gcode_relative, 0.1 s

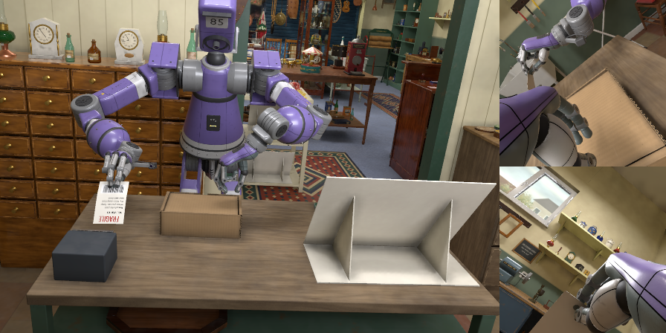R 675 -237 171, 86 -2 -50, 50 1 86, 0, tips 15 45 122, 22 56 125, 4 54 124, -10 43 56. L 568 66 133, 9 0 -100, -6 100 -1, 20, tips 15 -30 124, 24 -64 125, 6 -64 125, -10 -40 66. Base. Camera 1776 22 630, -94 7 -33, 5 100 7

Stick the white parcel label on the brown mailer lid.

T1 G91 G1 X-13.3 Y13.9 Z3.4 A-0.5 B0.0 C0.5 S0.0
T1 M100 (thumb) -1.2 -1.1 1.1
T2 G91 G1 X0.0 Y0.0 Z0.0 A0.0 B0.0 C0.0 S19.3
